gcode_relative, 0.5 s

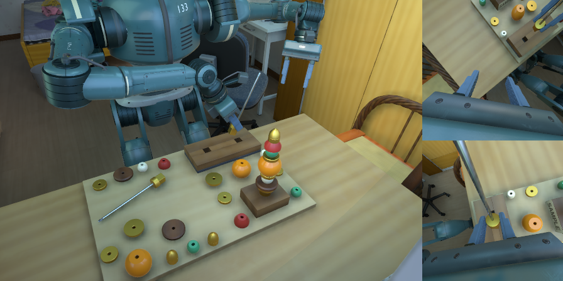R 343 123 903, 1 50 -87, 100 -3 0, 29. L 306 357 969, 27 -32 -91, -76 -65 0, 60. Base. Camera 958 -255 1404, -71 34 -62, 44 90 0

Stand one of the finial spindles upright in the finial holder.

T1 G91 G1 X-6.8 Y15.9 Z-22.1 A20.2 B-0.3 C8.8 S18.6
